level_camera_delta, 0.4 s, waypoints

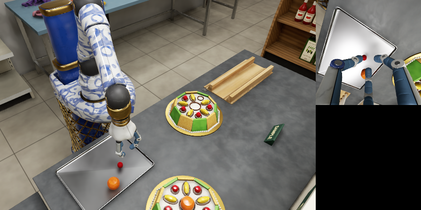R -114 730 539, 0 100 1, 72 1 -70, 32, tips 0 -24 147, 21 12 147, -21 12 147. Base. Camera 1675, 1 69 73, 100 -1 0

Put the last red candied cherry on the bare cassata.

R476547476499502500499t500501500i500500500m500500500 B500500500
